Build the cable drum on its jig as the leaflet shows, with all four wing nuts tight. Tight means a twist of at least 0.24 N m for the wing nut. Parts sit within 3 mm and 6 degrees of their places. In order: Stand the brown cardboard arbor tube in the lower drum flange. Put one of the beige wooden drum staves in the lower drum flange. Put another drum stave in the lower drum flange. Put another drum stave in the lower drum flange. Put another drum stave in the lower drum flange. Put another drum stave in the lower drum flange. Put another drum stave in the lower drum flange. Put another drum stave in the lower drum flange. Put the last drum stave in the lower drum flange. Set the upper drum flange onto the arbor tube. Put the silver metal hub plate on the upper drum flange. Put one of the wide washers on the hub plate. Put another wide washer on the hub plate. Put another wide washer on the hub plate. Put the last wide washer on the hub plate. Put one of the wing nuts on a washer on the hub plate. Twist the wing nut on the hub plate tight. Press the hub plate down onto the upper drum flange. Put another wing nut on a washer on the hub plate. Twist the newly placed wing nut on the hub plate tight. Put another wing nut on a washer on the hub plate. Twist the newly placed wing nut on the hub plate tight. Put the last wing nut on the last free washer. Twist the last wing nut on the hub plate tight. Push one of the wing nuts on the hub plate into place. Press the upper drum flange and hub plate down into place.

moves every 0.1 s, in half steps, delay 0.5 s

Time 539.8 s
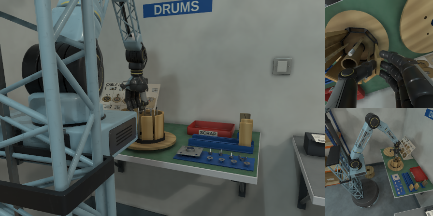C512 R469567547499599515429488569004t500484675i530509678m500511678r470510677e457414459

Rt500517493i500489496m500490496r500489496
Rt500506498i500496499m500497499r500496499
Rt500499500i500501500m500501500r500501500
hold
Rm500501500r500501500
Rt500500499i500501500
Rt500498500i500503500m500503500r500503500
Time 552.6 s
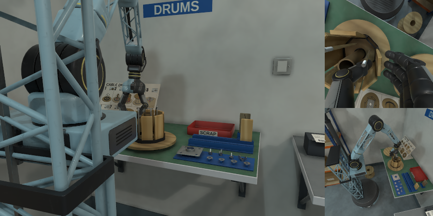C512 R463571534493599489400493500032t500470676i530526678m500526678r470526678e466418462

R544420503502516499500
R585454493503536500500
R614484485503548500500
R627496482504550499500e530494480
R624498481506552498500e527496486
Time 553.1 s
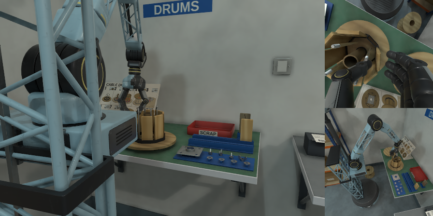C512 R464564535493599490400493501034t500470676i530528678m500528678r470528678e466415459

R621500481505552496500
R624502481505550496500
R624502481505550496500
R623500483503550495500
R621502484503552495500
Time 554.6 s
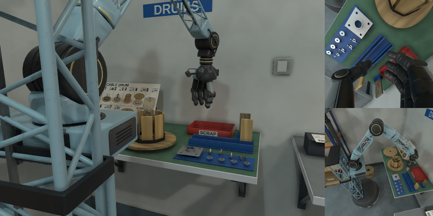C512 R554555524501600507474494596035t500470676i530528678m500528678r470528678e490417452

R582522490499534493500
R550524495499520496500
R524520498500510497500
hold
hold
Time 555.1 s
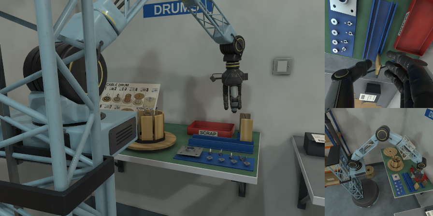C512 R584559520508600504517495598035t500470676i530528678m500528678r470528678e501430461

R497500500
hold
hold
R500514500t500501500i500499500m500498500r500499500
R501528502t500504500i500496500m500495500r500496500
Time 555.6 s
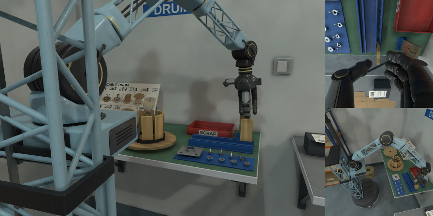C512 R600565518512599501539495592035t500470676i530528678m500528678r470528678e507439465

R501536502
R500534500t500504500i500496500m500495500r500496500
R499526498t500504500i500496500m500495500r500496500
R500520500t500504500i500496500m500495500r500496500e501510507
R500514500t500504500i500496500m500495500r500496500e498508507
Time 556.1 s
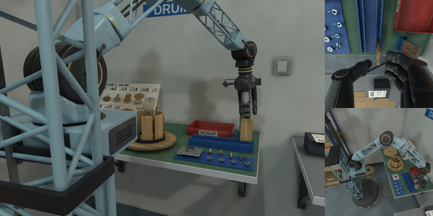C512 R600566518512599501538494592034t500470676i530528678m500527678r470528678e507439465

R498508501t500504500i500496500m500495500r500496500
Rt500504500i500496500m500495500r500496500
Rt500504500i500496500m500495500r500496500
Rt500504500i500496500m500495500r500496500
Rt500504500i500496500m500495500r500496500
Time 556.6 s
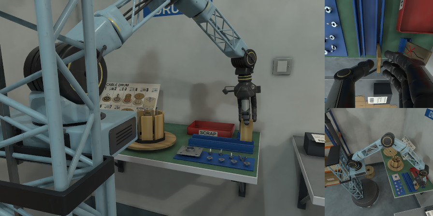C512 R600574518512599501538494592022t500475675i530522678m500521678r470522678e509443467

Rt500499500i500496500m500499500r500496500
Ri500496500r500496500
Ri500496500m500500499r500496500
R500496500i500496500r500495500
R500476500i500496500r500495500
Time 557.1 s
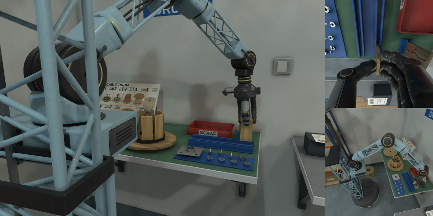C512 R600575518512599501538494592009t500481675i530516678m500513678r470516678e508444468

R496450498500498500500t500505498i500499499m500497499r500499499
R475430492500486500500t500516494i500495497m500492497r500495497
R447426486500472500500t500525489i500490495m500487495r500491495
R417448480500456500500t500524488i500488494r500488494
R393478474501442502500i500487494m500486494r500487494
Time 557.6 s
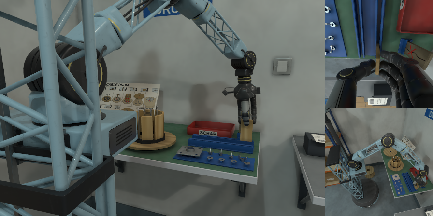C512 R600575518512599501538494592009t500480676i530510678m500512678r470510678e508443468

R384494471501436502500t500523489
R382494470498436501500
R382492470498436501500
R382494472500436503500e467450444
R384494471500438503500
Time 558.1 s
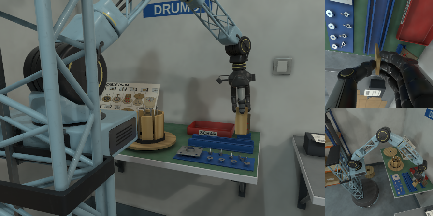C512 R589560515512599504519493598004t500483675i530510677m500511677r470509677e500428459

R384494471500438503500
R384494471500436503500
R384494471500436503500
R385494473500436503500
R382494472498436504500
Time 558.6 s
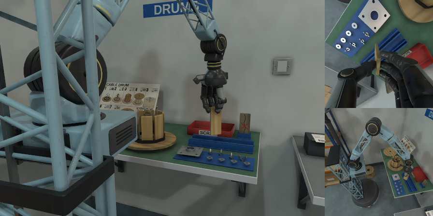C512 R560558508509599510465493593004t500483675i530510677m500510677r470509677e490411442

R383492474498436504500
R385494475500436503500
R382496482500436503500
R381496494500434503500
R384500512498432504500
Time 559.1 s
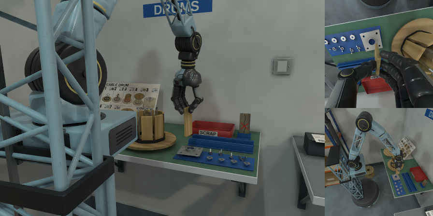C512 R525557500500599513415493552004t500483675i530510677m500510677r470509677e483401427

R385502529498432504500
R390506548498434504500e494514543
R401508562500436503500
R432514578500444503500
R470518584500458503500
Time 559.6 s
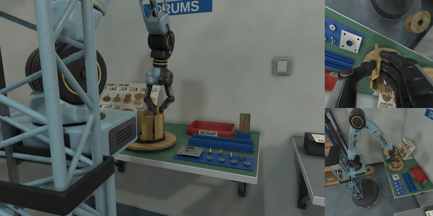C512 R496555494493599511400493499004t500483675i530510677m500510677r470509677e475396419

R503516567500476503500
R523510544
R519504520503500500500
hold
hold
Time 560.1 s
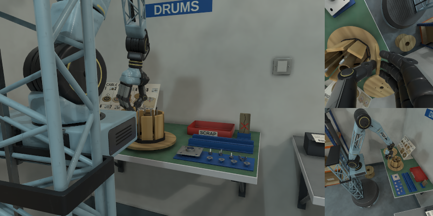C512 R466557508487599502423492437004t500483675i530510677m500510677r470509677e475401431

hold
R507514505500498500500
R510530510498496501500
R509536508
R505534503
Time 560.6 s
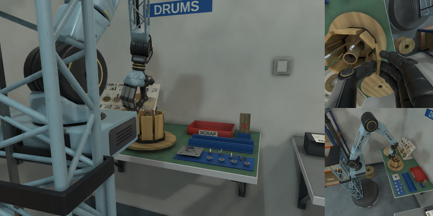C512 R468560518486599501430491429004t500483675i530510677m500510677r470509677e480406440

R500530500t500522490m500485494
R500526500
R500516500
hold
hold
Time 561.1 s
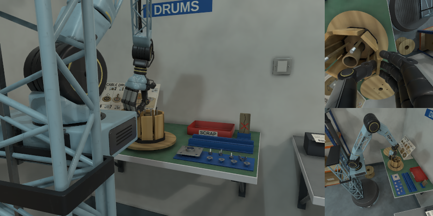C512 R469565520485599500431490428004t500483675i530510677m500510677r470509677e483409444

Rt500511495i500493497m500492497r500494497
Rt500501500i500499500m500499500r500499500
Rt500499500i500501500m500501500r500501500
hold
Rt500500499i500501500m500501500r500501500
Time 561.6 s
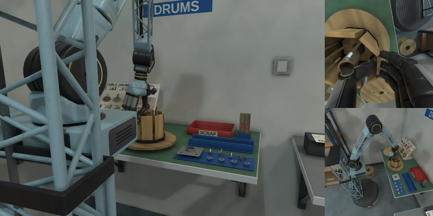C512 R469570520485599500431490428004t500483675i530509677m500510677r470509677e484412448

Rt500499500i500501500m500501500r500501500
Rt500495500i500505500m500505500r500505500
Rt500490501i500514500m500512500r500513500
Rt500487500i500515500m500514500r500515500
Rt500491500
Rt500496500
Rt500500501
R503490500
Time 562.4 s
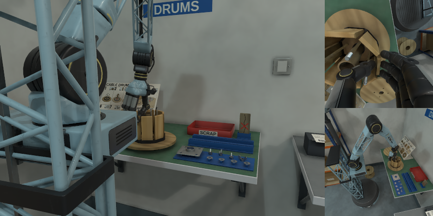C512 R469570520486599500431490428010t500480675i530513678m500513678r470512678e484412447

R506474498t500501500
R510454497t500501500
R513436497
R513434497
R510450497
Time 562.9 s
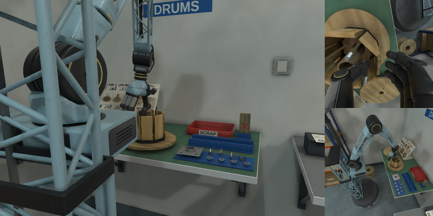C512 R469570520486599500431490428035t500469675i530527678m500527678r470527678e484412447

R504472499
R503488500
hold
hold
hold
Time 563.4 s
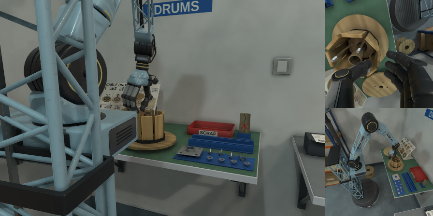C512 R472557519486599501431491428034t500470676i530528678m500527678r470527678e482406438

hold
hold
R500502500
hold
hold
R502500499
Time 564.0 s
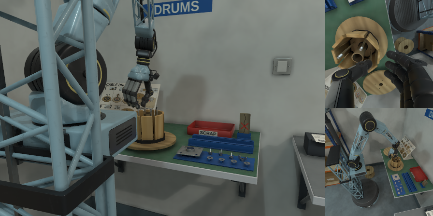C512 R473554519486599500431490428034t500470676i530528678m500527678r470527678e482405436

hold
R500496500t500498500i500502500m500502500r500502500
R497480503t500495500i500506500m500506500r500506500
R491466508500506500500t500492500i500509500m500509500r500509500
R469478528499526498500t500490500i500510500m500511500r500511500e467494507
R441504551499544498500t500488500i500511500m500511500r500511500
R427524562497552497500t500488500i500511500m500511500r500511500
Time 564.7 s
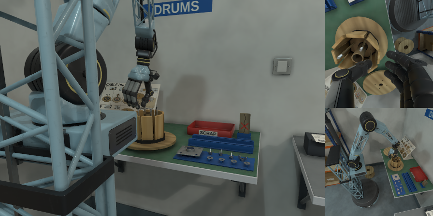C512 R473554519486599500431490428034t500470676i530528678m500527678r470527678e482405436

R428532561499554496500t500488500i500512500m500511500r500511500
R430532560499554496500t500488500i500512500m500511500r500512500
R428532561499552496500t500488500i500511500m500512500r500512500
R430534563499552496500t500487500i500511500m500512500r500512500
R430534563500554497500t500487500i500511500m500512500r500511500
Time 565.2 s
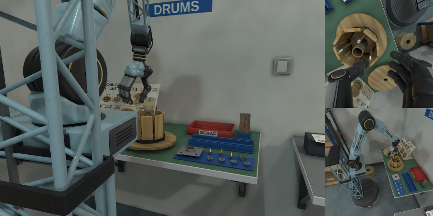C512 R466550525486599502419490442056t500460676i530539678m500539678r470539678e476404438

R427534562499554498500t500487500i500512500m500511500r500511500
R424536565499556498500t500488500i500512500m500511500r500511500
R420538570497560497500t500488500i500511500m500511500r500511500e409548556
R417540573497564497500t500490500i500511500m500511500r500511500
R413540574499564498500t500491500
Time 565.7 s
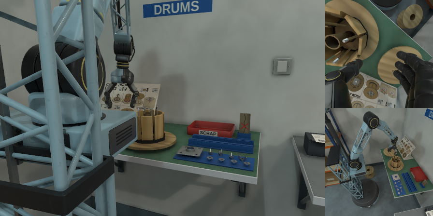C512 R447559542492600505401492489091t500442676i530556678m500557678r470557678e461411454

R414542575499564498500
R413542576497566500500
R417540573498562501500
R428538564500554500500
R447534549501542502500
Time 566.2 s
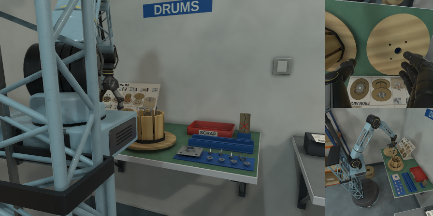C512 R426569560496600505410494544126t500425677i530575678m500575679r470574678e440424470

R467532529501524502500
R486524514501512502500
hold
hold
hold
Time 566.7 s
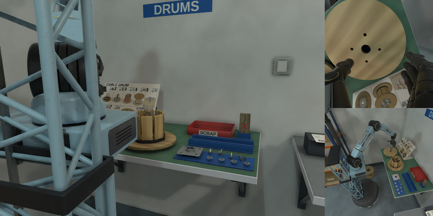C512 R404580580499600503450497586136t500419676i530578678m500578679r470578678e418445484

hold
hold
R500514500
R499528498
R499534498
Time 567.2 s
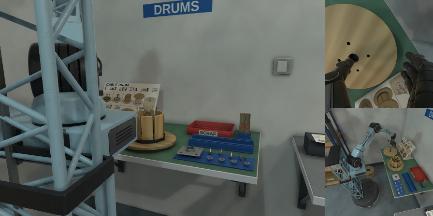C512 R399585584499600503461497592136t500419676i530578678m500578678r470578678e414452487

R500532497
R502528499
R500522500
R500512500
hold
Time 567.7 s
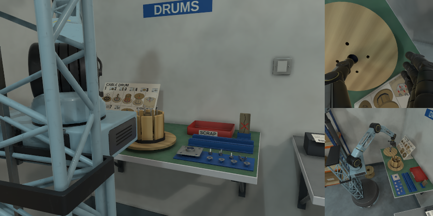C512 R399587584499600503461496592136t500419676i530578678m500578678r470578678e414453487

hold
R500502500t500502500i500499500m500499500r500499500
Rt500506500i500495500m500496500r500496500
Rt500509500i500492500m500493500r500492500
Rt500510500i500490500m500490500r500490500
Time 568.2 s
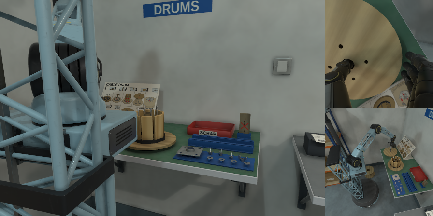C512 R399595584499600503461497592136t500419676i530578678m500578678r470578678e414457489

Rt500508500i500490500m500489500r500489500
R500500500t500494500i500490500m500490500r500490500
Rt500505502i500498501m500497501r500499501
Rt500519502i500496501m500494501r500496501
Rt500531501i500491501m500491501r500490501
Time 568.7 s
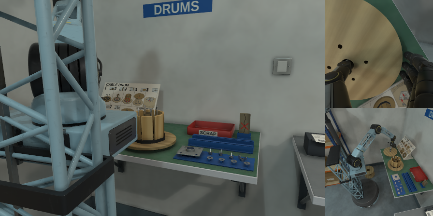C512 R399595584499600503461496592124t500425677i530572678m500573678r470572678e414457490

Rt500527501i500490501m500489501
R500496500t500529499i500484500m500482500r500483500
R500488500t500529499i500483500m500481501r500482500e495492494
R503466500e496478485
R506444498500500500500m500482500
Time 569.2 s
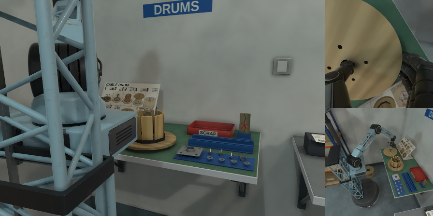C512 R399595584499600503461496592116t500429677i530564679m500568679r470565679e414457490

R525422490500502500500
R544414485499504498500
R559416478497506500500
R564424474497506500500
R569428474497506500500
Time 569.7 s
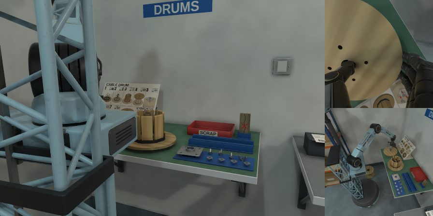C512 R399591584498600504461495592115t500430677i530563679m500567678r470564679e413455488

R571428473497506500500
R573432472496506498500
R574436471496506498500
R578442470496506498500
R584450467496506498500e530466470
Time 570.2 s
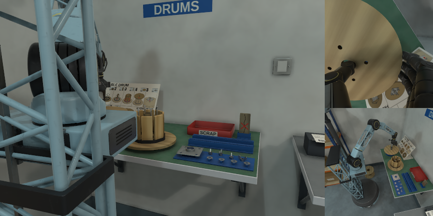C512 R412570579498600506465494593114t500429677i530563679m500567678r470564679e421438480

R587460468497506500500e530470473
R589470466497506500500
R592478464496506498500
R596486463496508498500
R595492464497508500500
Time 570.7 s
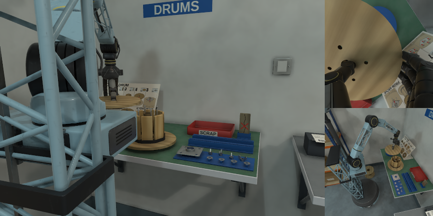C512 R433554571498600506470493595114t500429677i530563679m500567678r470564679e431424470

R593498463496506498500
R592504464496506498500
R583514469496506498500
R558528476
R530534489
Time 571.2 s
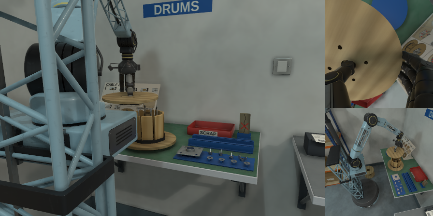C512 R458548561499600507476493597114t500429677i530563679m500567678r470564679e441416462

R509522495
hold
R500496497
hold
R498498501
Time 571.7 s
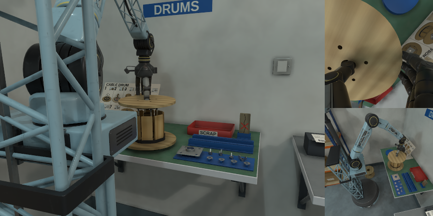C512 R478552553499600506480494598114t500429677i530563679m500567678r470564679e451415460

R498502501494502499500
R497510500492504499500
R497514500
R499514498
R502510499
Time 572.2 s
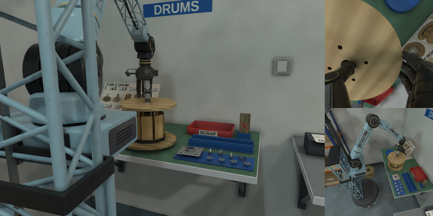C512 R479555553499600506480494598114t500429677i530563679m500567678r470564679e452416462

R502510499
hold
hold
hold
hold
